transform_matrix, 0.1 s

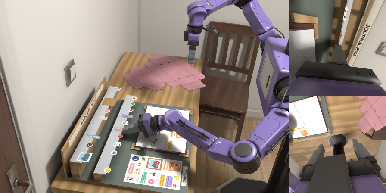R 459 -80 285, 0 0 -100, 0 -100 0, 94. L 700 245 63, 93 0 -38, 38 0 93, 0. Base. Camera 455 1256 919, 14 -82 -55, -98 -18 2
right matrix: 1.000 -0.002 0.000 0.459 -0.002 -1.000 0.001 -0.080 0.000 -0.001 -1.000 0.285; gripper: 0.094
left matrix: -0.001 0.378 0.926 0.700 1.000 0.000 0.001 0.245 0.000 0.926 -0.378 0.063; gripper: 0.000
base: 0.000 0.000 0.000

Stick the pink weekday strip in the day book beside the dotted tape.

left matrix: -0.001 0.378 0.926 0.702 1.000 0.000 0.001 0.244 0.000 0.926 -0.378 0.070
